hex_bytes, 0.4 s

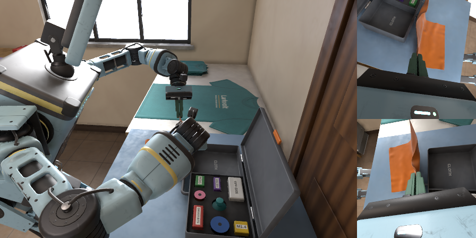R 16 479 639, -7 70 71, 100 2 9, 2. L 2 483 868, 3 71 -70, -100 0 -5, 2. Base. Camera 603, 0 50 87, 100 0 0

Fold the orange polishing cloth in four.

78178F87C93E7915C9FB878C8688826BE785A3EFFF800800800
